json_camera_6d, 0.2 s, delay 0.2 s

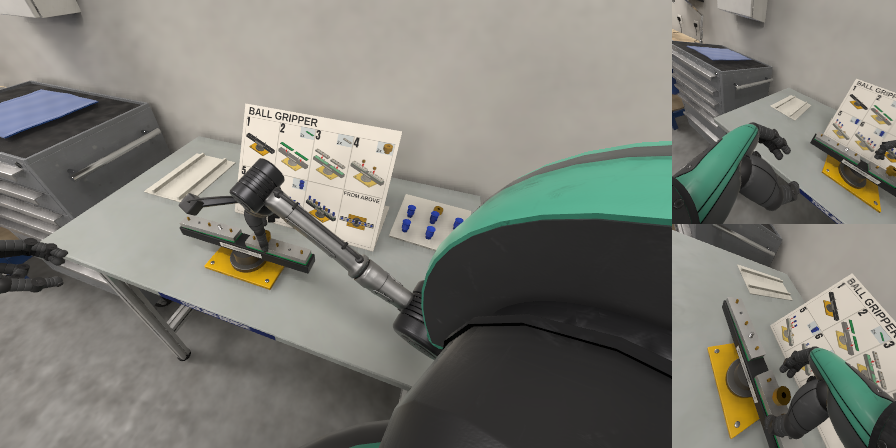R -161 21 621, 0 73 68, -30 -65 70, 64, tips 15 7 124, 24 86 126, 7 86 125, -10 41 63, -21 39 58. L -462 73 466, 65 20 73, 51 60 -61, 40, tips 15 -19 124, 24 -75 125, 7 -74 125, -10 -40 66, -22 -39 59. Base. Head -42 43. Camera 568, 2 -72 -70
{"right": {"position": [-0.161, 0.021, 0.621], "rotation": [-0.955, 0.201, -0.219, -0.298, -0.653, 0.696], "gripper": 0.064, "thumb": [0.015, 0.007, 0.124], "index": [0.024, 0.086, 0.126], "middle": [0.007, 0.086, 0.125], "ring": [-0.010, 0.041, 0.063], "little": [-0.021, 0.039, 0.058]}, "left": {"position": [-0.462, 0.073, 0.466], "rotation": [0.565, -0.772, -0.292, 0.509, 0.604, -0.613], "gripper": 0.040, "thumb": [0.015, -0.019, 0.124], "index": [0.024, -0.075, 0.125], "middle": [0.007, -0.074, 0.125], "ring": [-0.010, -0.040, 0.066], "little": [-0.022, -0.039, 0.059]}, "base": [0.000, 0.000, 0.000], "head": [-0.733, 0.751]}

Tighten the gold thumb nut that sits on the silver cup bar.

{"right": {"position": [-0.162, 0.019, 0.623], "rotation": [-0.829, 0.382, -0.408, -0.559, -0.571, 0.602], "gripper": 0.064, "thumb": [0.015, 0.007, 0.124], "index": [0.024, 0.086, 0.125], "middle": [0.007, 0.087, 0.125], "ring": [-0.010, 0.040, 0.066], "little": [-0.021, 0.039, 0.059]}, "left": {"position": [-0.462, 0.073, 0.466], "rotation": [0.565, -0.772, -0.291, 0.509, 0.604, -0.613], "gripper": 0.040, "thumb": [0.015, -0.020, 0.124], "index": [0.024, -0.074, 0.125], "middle": [0.007, -0.074, 0.125], "ring": [-0.010, -0.040, 0.066], "little": [-0.021, -0.039, 0.059]}, "base": [0.000, 0.000, 0.000], "head": [-0.730, 0.750]}
